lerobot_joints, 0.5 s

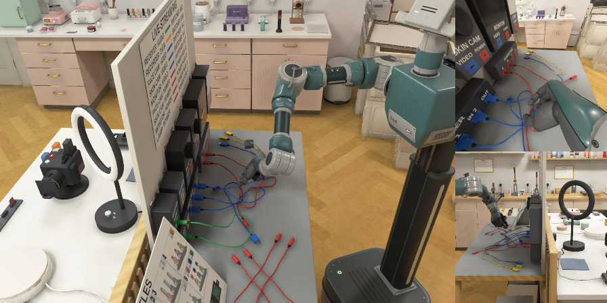R joints 94 10 -115 77 -108 104 21, 617 -87 110, 57 -21 -79, -48 -87 -11, 10, tips 15 30 125, 15 65 126, 6 44 74, -10 40 66, -21 39 60. Torso joints 735. Base. Camera 950 898 972, -23 -78 -58, -95 30 -3
{"j1.pos": 93.9, "j2.pos": 9.9, "j3.pos": -115.0, "j4.pos": 77.2, "j5.pos": -107.9, "j6.pos": 103.9, "j7.pos": 20.8, "grip.pos": 10, "thumb_x.pos": 14.7, "thumb_y.pos": 29.6, "thumb_z.pos": 124.7, "index_x.pos": 15.2, "index_y.pos": 65.3, "index_z.pos": 125.9, "middle_x.pos": 6.4, "middle_y.pos": 43.5, "middle_z.pos": 74.0, "ring_x.pos": -9.6, "ring_y.pos": 40.0, "ring_z.pos": 66.0, "little_x.pos": -20.9, "little_y.pos": 39.1, "little_z.pos": 59.5, "t1.pos": 734.7, "forward.pos": 0.0, "left.pos": 0.0, "turn_left.pos": 0.0}

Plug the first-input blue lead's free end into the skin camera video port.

{"j1.pos": 87.3, "j2.pos": 2.4, "j3.pos": -113.5, "j4.pos": 48.0, "j5.pos": -104.3, "j6.pos": 104.2, "j7.pos": 19.6, "grip.pos": 10, "thumb_x.pos": 14.8, "thumb_y.pos": 29.3, "thumb_z.pos": 124.3, "index_x.pos": 15.0, "index_y.pos": 65.1, "index_z.pos": 125.9, "middle_x.pos": 6.4, "middle_y.pos": 43.5, "middle_z.pos": 74.1, "ring_x.pos": -9.7, "ring_y.pos": 39.9, "ring_z.pos": 65.1, "little_x.pos": -20.7, "little_y.pos": 39.0, "little_z.pos": 59.6, "t1.pos": 734.7, "forward.pos": 0.1, "left.pos": 0.0, "turn_left.pos": 0.0}
